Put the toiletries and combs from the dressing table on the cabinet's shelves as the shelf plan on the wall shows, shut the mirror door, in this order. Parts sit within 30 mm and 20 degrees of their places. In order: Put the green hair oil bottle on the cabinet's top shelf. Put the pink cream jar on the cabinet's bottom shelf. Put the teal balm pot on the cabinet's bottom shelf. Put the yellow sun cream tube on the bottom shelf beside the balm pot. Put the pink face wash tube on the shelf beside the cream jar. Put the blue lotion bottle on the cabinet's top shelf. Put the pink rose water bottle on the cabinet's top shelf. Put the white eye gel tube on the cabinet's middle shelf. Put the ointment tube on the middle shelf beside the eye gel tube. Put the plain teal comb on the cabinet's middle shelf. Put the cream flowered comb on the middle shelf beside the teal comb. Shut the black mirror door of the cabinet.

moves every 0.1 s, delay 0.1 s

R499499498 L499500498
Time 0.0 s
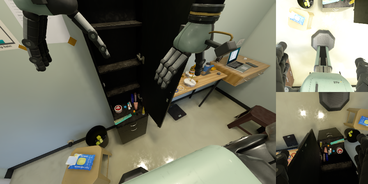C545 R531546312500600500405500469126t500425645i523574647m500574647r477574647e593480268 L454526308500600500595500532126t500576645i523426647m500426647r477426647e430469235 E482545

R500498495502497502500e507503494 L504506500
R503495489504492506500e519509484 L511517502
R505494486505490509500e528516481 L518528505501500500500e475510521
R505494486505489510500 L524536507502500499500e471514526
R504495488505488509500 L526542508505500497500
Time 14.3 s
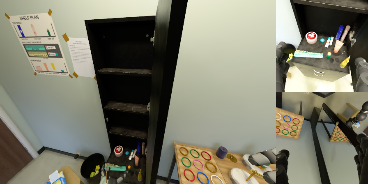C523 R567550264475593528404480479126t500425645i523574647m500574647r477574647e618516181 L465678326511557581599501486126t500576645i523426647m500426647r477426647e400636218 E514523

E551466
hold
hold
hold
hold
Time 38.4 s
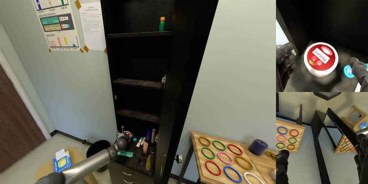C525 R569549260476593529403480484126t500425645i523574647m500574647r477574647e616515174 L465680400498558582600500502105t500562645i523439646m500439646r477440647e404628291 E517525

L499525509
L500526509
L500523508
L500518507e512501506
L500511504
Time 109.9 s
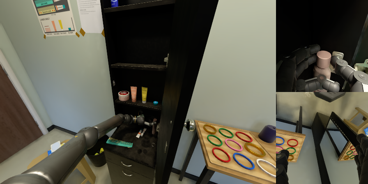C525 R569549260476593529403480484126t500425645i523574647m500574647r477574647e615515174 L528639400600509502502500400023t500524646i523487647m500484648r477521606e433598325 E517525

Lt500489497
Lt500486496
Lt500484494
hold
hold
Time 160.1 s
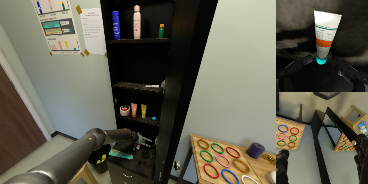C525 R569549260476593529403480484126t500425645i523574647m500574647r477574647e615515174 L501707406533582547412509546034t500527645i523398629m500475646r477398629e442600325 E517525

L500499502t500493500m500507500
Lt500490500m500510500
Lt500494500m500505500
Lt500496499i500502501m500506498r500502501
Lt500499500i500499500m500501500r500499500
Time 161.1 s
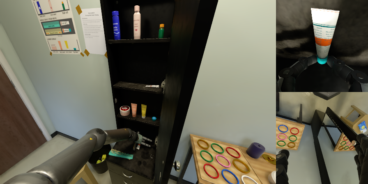C525 R569549260476593529403480484126t500425645i523574647m500574647r477574647e615515174 L501707407533582547412509546016t500518644i523399630m500484646r477400631e443600325 E517525

Lt500492497i500506505m500511496r500506505
Li500506505r500506505
Li500506505r500507505
Li500506504r500507504
Lr500507504
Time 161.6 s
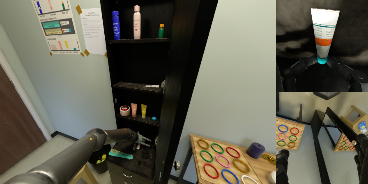C525 R569549260476593529403480484126t500425645i523574647m500574647r477574647e615515174 L501707407533582547412509546014t500517644i523408638m500485646r477409638e443600325 E517525

Li500503502r500507504
L499492499i500504502r500507504
L499483499i500504503r500507504
L498471499
L497462496
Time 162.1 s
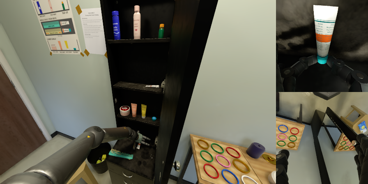C525 R569549260476593529403480484126t500425645i523574647m500574647r477574647e615515174 L501703406533582547412509546014t500517644i523413641m500485646r477419644e440598326 E517525

L492457489i500498499r500502501
L488455480500501500500e461466506
L482462470500502500500
L478470463500504501500
L479470463501507502500
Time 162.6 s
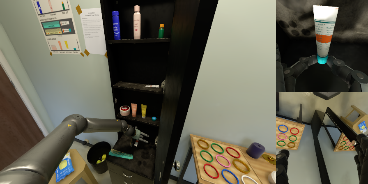C525 R569549260476593529403480484126t500425645i523574647m500574647r477574647e615515174 L495682396534582547412509547014t500517644i523413641m500485646r477421645e420581329 E517525

L485463467502510503500
L493456474502513504500e475470494
L500452481502514504500e485469496
L504449488502515504500e489469497
L507447492502515505500
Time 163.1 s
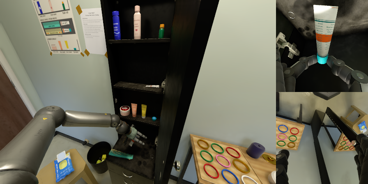C525 R569549260476593529403480484126t500425645i523574647m500574647r477574647e616515174 L491660382538582543424501565014t500517644i523413641m500485646r477421645e402567325 E517525

L508446494503516505500
L510446495503517504500
L510448496503518504500
L510447497503518504500e503471498
L510448496503518504500e505471498
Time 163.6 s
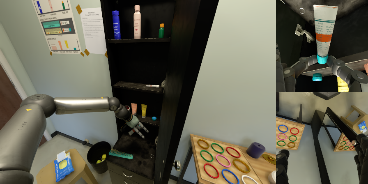C525 R569549260476593529403480484126t500425645i523574647m500574647r477574647e615515174 L496631379544583535448492585014t500517644i523413641m500485646r477421645e400552323 E517525

L510448496503518503500e506475498
L510448496503518502500e506476497
L510448497503517502500e508475497
L510448496503517502500e510475497
L510448496503517501500e511476497
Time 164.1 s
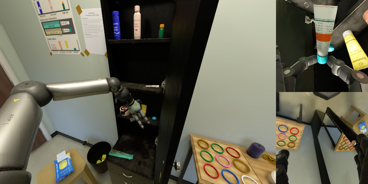C525 R569549260476593529403480484126t500425645i523574647m500574647r477574647e616515174 L502603378550583524479485597014t500517644i523413641m500485646r477421645e402538321 E517525

L510446496503517500500
L510447497503516500500
L511448498502515500500
L512448499502515499500
L515449503503514499500
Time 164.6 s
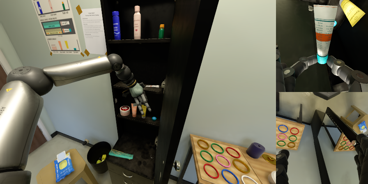C525 R569549260477593529403480484126t500425645i523574647m500574647r477574647e616515174 L508575376555583512509480598014t500517644i523413641m500485646r477421645e409525319 E517525

L518451508503512498500
L521462517502510498500
L523475526502509499500
L523487530502507499500
L520495528501505499500
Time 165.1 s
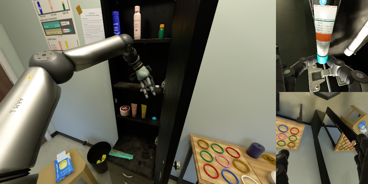C525 R569549260477593529403481484126t500425645i523574647m500574647r477574647e616515174 L519555385559581503529475593014t500517644i523413641m500485646r477421645e431514319 E517525

L513503522501503499500
L508507514
L502506507
hold
hold
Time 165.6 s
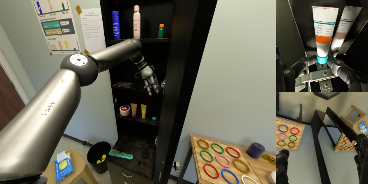C525 R569549260476593529403480484126t500425645i523574647m500574647r477574647e615515174 L525557394559580502532475591014t500517644i523413641m500485646r477421645e450516320 E517525

hold
hold
L499500498
L498500497
L497500496
L497500495
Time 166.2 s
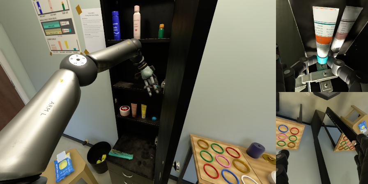C525 R569549260476593529403480484126t500425645i523574647m500574647r477574647e615515174 L525557394559580502532474591014t500517644i523413641m500485646r477421645e449516320 E517525

L497501496
L498502498
L499504499
L499505499
L498505499
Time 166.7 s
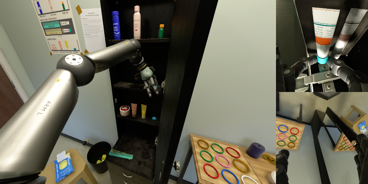C525 R569549260476593529403480484126t500425645i523574647m500574647r477574647e615515174 L524559393560580502532474591014t500517644i523413641m500485646r477421645e446517321 E517525

L498505499
L498505498
L498499499
Lm500508498
hold
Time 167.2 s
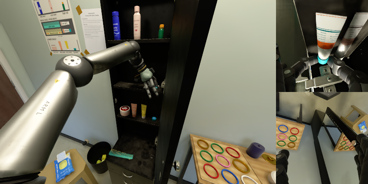C525 R569549260476593529403480484126t500425645i523574647m500574647r477574647e616515174 L524560393560580502532474591014t500518644i523413641m500486645r477421645e445517322 E517525

hold
hold
hold
hold
hold
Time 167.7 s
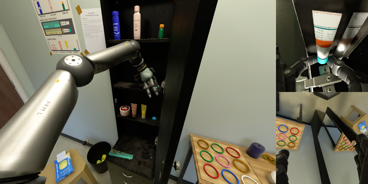C525 R569549260476593529403480484126t500425645i523574647m500574647r477574647e615515174 L524560393560580502532474591014t500518644i523413641m500485646r477421645e446517321 E517525

Lt500495498m500506498
Lt500499500i500499500m500502500
Lt500501500m500499500
hold
Lt500501500m500499500
Li500501501m500498500
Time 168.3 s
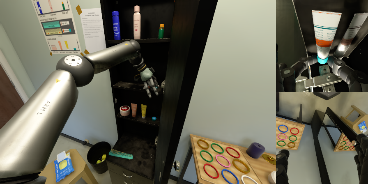C525 R569549260476593529403480484126t500425645i523574647m500574647r477574647e615515174 L524560393560580502532474591017t500519645i523413641m500485646r477421645e446517321 E517525

Lt500504500m500495500
Lt500506500i500494496m500492501r500490495
Lt500507500i500492495m500491501r500486492
Lt500504500i500488491m500490501r500486492
L499500498m500490501r500490493
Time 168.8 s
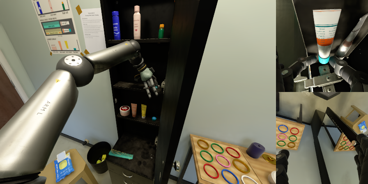C525 R569549260476593529403480484126t500425645i523574647m500574647r477574647e615515174 L524560393560580502532474591024t500524645i523409639m500482645r477414641e446517321 E517525

Li500493494m500490502r500491493
Li500496496r500493494
Lt500499500i500497497m500491502r500493494
Lm500491503
Li500497498
